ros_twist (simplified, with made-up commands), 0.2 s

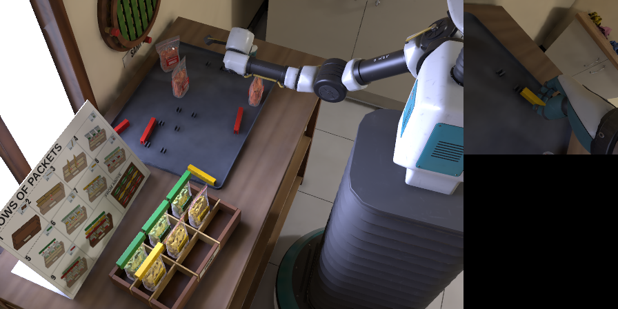R 575 -395 833, 0 7 -100, 12 -99 -7, 8, tips 17 37 125, 22 61 124, 4 59 122, -10 40 66, -22 39 60. Base. Camera 240 785 2044, 17 -55 -82, -95 -30 0

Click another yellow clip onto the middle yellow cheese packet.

twist: {linear: {x: 0.027, y: 0.011, z: 0.147}, angular: {x: 0.04, y: -0.03, z: 0.07}}
gripper: {position: 0.000}
thumb: {thumb_x: 0.000, thumb_y: 0.000, thumb_z: 0.000}
index: {index_x: 0.000, index_y: 0.000, index_z: 0.000}
middle: {middle_x: 0.000, middle_y: 0.000, middle_z: 0.000}
ring: {ring_x: 0.000, ring_y: 0.000, ring_z: 0.000}
little: {little_x: 0.000, little_y: 0.000, little_z: 0.000}
cmd_vel: {linear: {x: 0.000, y: 0.000}, angular: {z: 0.00}}
